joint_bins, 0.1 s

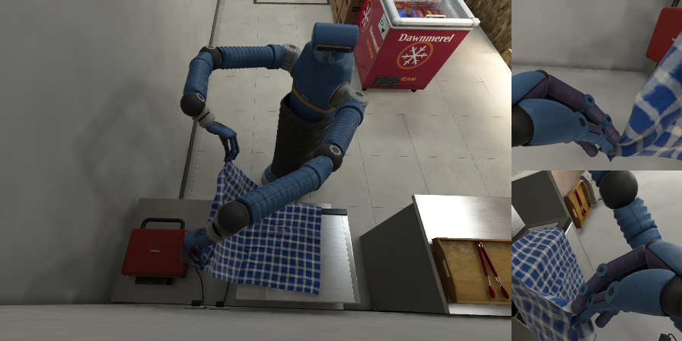R joints 110 14 -83 66 -39 70 94, 772 179 1449, 29 44 -85, -67 73 14, 0, tips 12 37 144, 25 38 141, 7 49 145, -10 41 138. L joints 109 25 -83 28 94 -65 -57, 1068 433 1448, 41 33 -85, -65 76 -1, 0, tips 11 -35 144, 22 -39 141, 7 -49 144, -10 -42 138. Torso joints 457. Camera 1007 640 2267, -30 -37 -88, -77 64 0

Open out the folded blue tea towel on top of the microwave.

129 127 128 129 128 127 130 0 128 128 128 128 128 128 128 128 128 128 128 128 129 130 128 131 128 127 129 0 128 128 128 128 128 128 128 128 128 128 128 128 128
